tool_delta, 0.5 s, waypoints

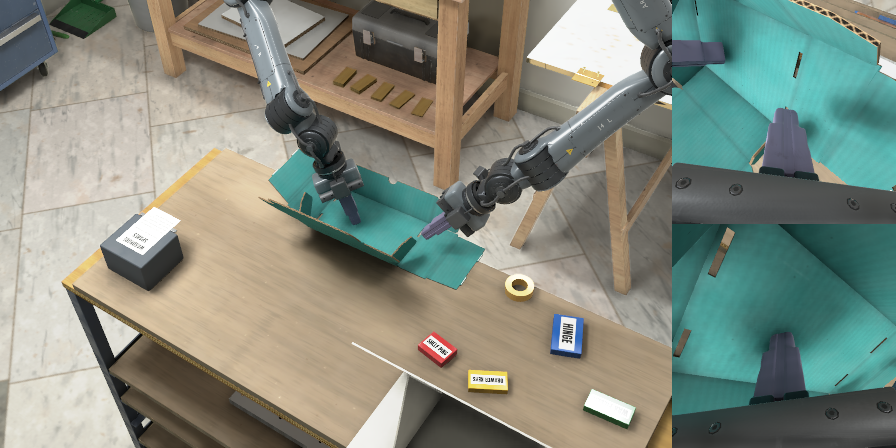R -39 1344 1316, 32 93 -21, 94 -27 22, 0. L 116 1308 1230, -67 74 11, 64 64 -42, 0. Base. Camera 1380, -4 72 69, 100 6 0

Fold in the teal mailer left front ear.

R502498507501499500500 L559556446500500500500
